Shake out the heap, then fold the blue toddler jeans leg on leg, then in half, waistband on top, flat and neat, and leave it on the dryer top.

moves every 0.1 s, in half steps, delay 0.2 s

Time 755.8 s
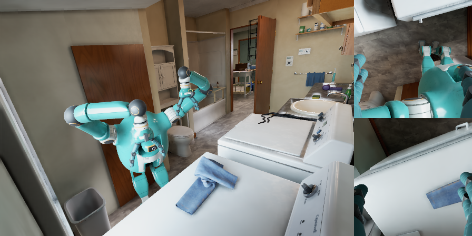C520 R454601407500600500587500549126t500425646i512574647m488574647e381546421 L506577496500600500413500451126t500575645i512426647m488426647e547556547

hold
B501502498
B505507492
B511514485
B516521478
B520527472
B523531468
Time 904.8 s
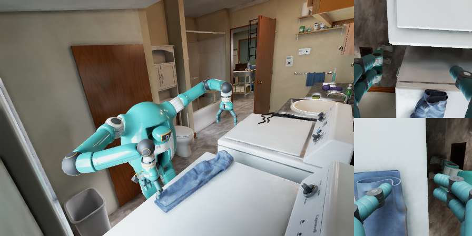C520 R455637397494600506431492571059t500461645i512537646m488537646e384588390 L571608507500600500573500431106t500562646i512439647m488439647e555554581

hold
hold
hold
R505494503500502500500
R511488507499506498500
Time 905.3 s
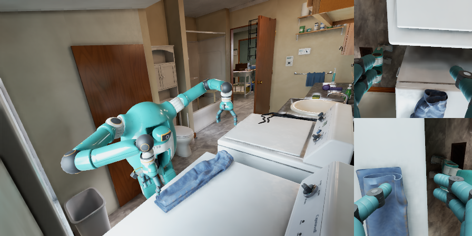C520 R455633397495600505430493572059t500461645i512537646m488537646e384586390 L571608507500600500573500431106t500562646i512439647m488439647e555554581

R516484510499510498500
R522480513499512498500
R527474517499516498500e526478497
R531468518497520500500e529464497
R535464520496522498500e536468499
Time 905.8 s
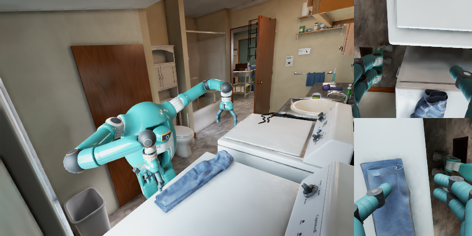C520 R459629399497600504436494577059t500461645i512537646m488537646e387585390 L571608507500600500573500431106t500562646i512439647m488439647e555554581

R541462523497524497500
R545466525497528497500
R546474527496528498500e547474503
R546482527496528498500e544466505
R546490527499530498500e545476507
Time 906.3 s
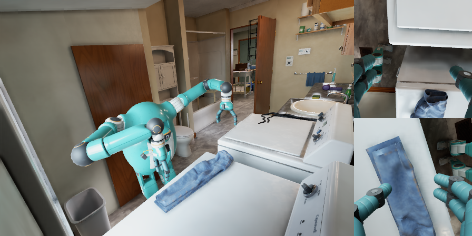C520 R470620405499600502456498590059t500461645i512537646m488537646e397577390 L571608507500600500573500431106t500562646i512439647m488439647e555554581

R546496527500530500500
R546496527500528500500
R544496528500528497500
R544496528500530497500
R544496528500530500500
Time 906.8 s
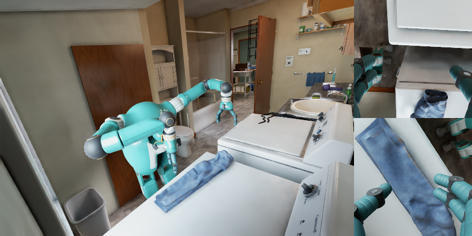C520 R482618412499600500482500598059t500461645i512537646m488537646e411572391 L571608507500600500573500431106t500562646i512439647m488439647e555554581

R546496527500530500500
R547498528500530500500
R544498528500528500500
R543498529500528500500
R544498528500530500500
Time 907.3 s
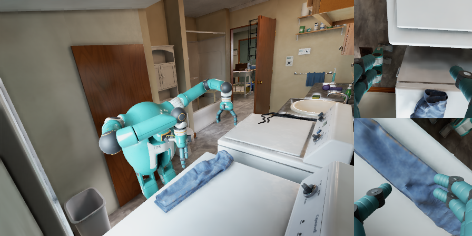C520 R495617420499600500510500599059t500461645i512537646m488537646e424571395 L571608507500600500573500431106t500562646i512439647m488439647e555554581

R544498528500530500500
R544498528500530497500
R543498529500530497500
R543498529500528500500
R543498529500528500500
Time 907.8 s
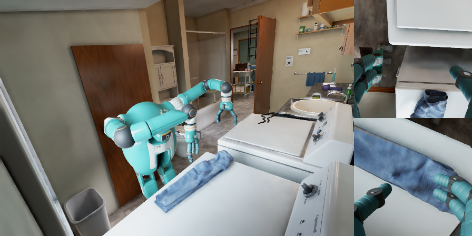C520 R507616428500600500538500593059t500461645i512537646m488537646e437569401 L572608507500600500573500431106t500562646i512439647m488439647e555554581

R543500529500530500500
R542500528500530500500
R543498529500528500500
R542498528499528498500
R537500526499526498500
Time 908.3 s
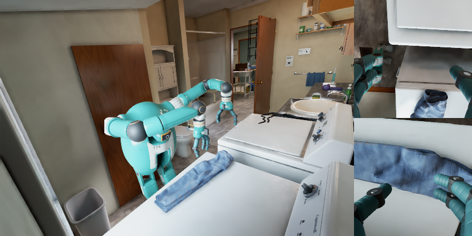C520 R519616436499600500562500578059t500461645i512537646m488537646e448568410 L571608507500600500573500431106t500562646i512439647m488439647e555554581

R532500523502522499500
R529500520502520499500
R524500516500518500500
R520500515500514500500
R516500513500512500500
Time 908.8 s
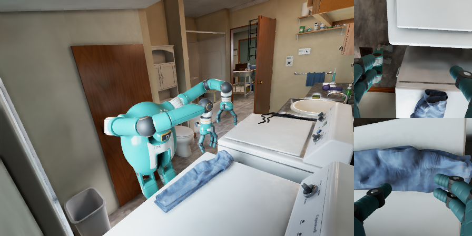C520 R528616442500600501578500563059t500461645i512537646m488537646e457567419 L571608507500600500573500431106t500562646i512439647m488439647e555554581

R512500508499508498500
hold
hold
hold
R500500500 B501502502
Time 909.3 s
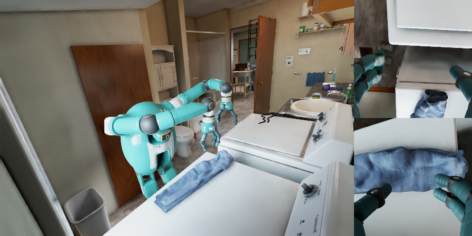C520 R531616445500600500582500557059t500461645i512537646m488537646e460566423 L571608507500600500573500431106t500562646i512439647m488439647e555554581

B503509507
B507517513
B510524518
L507504502500500500500 B511528520
B510527520
B508522517
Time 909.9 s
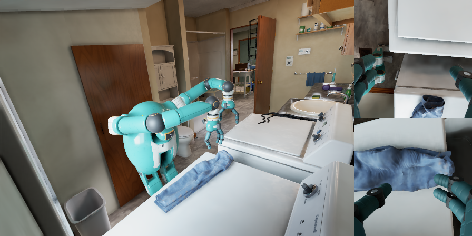C520 R540616450500600500580500560059t500461645i512537646m488537646e470566426 L578608514500600500575500434106t500562646i512439647m488439647e559554587

B506514511
B502506504
hold
hold
hold
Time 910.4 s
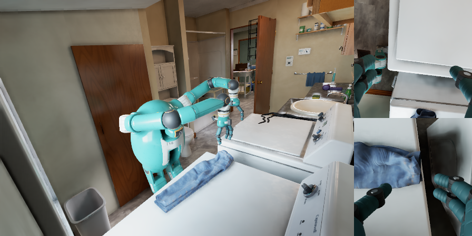C520 R554616459500600500577500564059t500461645i512537646m488537646e485566431 L589608525500600500578500438106t500562646i512439647m488439647e566554596

hold
Rt500501500i500500501m500499500
R503504500t500505500i500495500m500495500
R501506502498498501500i500495500
R504512502497498503500t500505500i500495500
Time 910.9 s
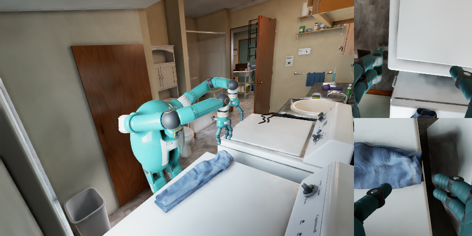C520 R553616458500600500577500564059t500461645i512537646m488537646e484566431 L588608524500600500578500438106t500562646i512439647m488439647e566554596

R507516502497498503500i500498500
R508520504498498504500t500507499i500495499m500495499
R508524504497496505500t500502500i500499500m500498500
R508524504495496504500t500500501m500500501
R508524504495496504500t500498501m500501501
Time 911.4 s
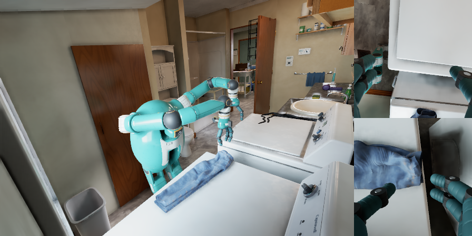C520 R554619459498600498576503565048t500467645i512532646m488532646e486568434 L588608524500600500578500438106t500562646i512439647m488439647e566554596

R507526502495496504500m500501500
R505528503495496504500
R504526502495498504500
R504526502497498505500
R503526500498498504500
